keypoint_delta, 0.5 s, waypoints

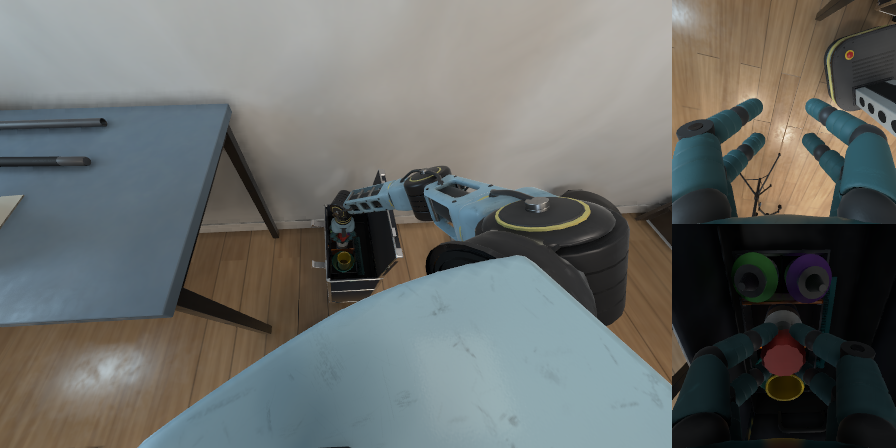R 28 806 410, 2 100 -1, 100 -2 5, 9, tips 20 -13 128, 19 13 130, -19 14 130, -19 -15 130. L -482 288 -171, 0 100 1, 96 -1 27, 37, tips 19 26 132, 19 -26 131, -19 -26 131, -19 26 131. Base. Head -32 60. Camera 1203, 0 87 50, 100 0 0

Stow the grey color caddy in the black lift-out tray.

R499504501509500500491500499t499525484i500460469m500460468r500541469 L500500500496500497504500501i500500500m500500500r500500500 B500501500
